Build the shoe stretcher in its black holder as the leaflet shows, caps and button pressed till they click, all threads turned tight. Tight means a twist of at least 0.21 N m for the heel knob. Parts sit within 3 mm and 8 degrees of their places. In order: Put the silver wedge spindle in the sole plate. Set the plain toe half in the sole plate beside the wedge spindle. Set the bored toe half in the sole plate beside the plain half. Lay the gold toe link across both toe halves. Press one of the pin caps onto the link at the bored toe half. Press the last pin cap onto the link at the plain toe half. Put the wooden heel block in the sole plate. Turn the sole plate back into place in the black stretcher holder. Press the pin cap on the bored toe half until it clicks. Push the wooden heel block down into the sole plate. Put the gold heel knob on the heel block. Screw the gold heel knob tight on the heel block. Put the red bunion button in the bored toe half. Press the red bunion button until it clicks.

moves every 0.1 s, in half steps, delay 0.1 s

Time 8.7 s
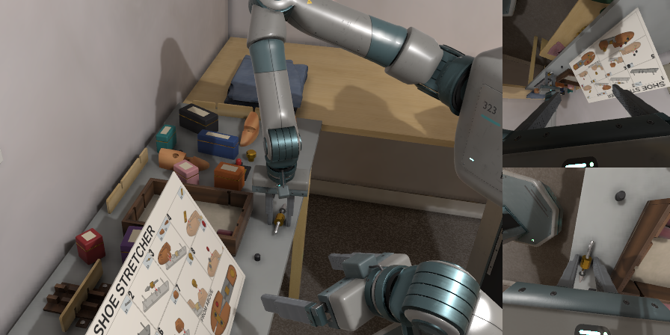C533 R524723531503598521401500514034e518595576 L523654411450556566421502438128e624669373

hold
hold
R502498502500498502466
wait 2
R502498500500500500500
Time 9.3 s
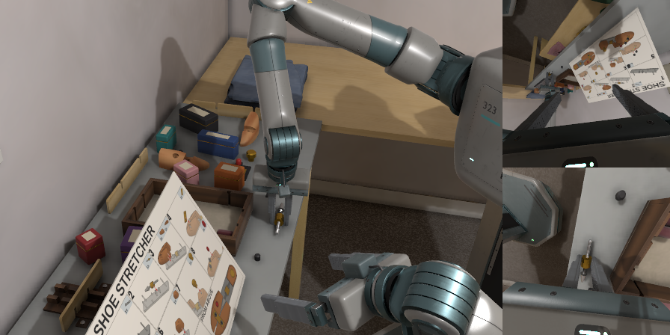C533 R524723531503598521401500513022e518595576 L523654411450556566421502438128e624669373

hold
hold
R502470500
R502440502
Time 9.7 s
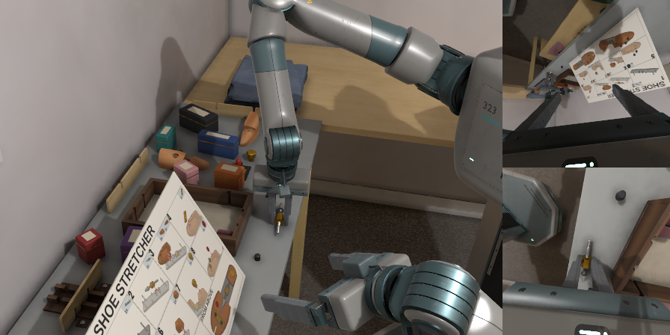C533 R524723531503598521401500513022e518595576 L523654411450556566421502438128e624669373

R498402506500502500500
R495388512500508502500
R491404515496526504500
R491434515495548508500
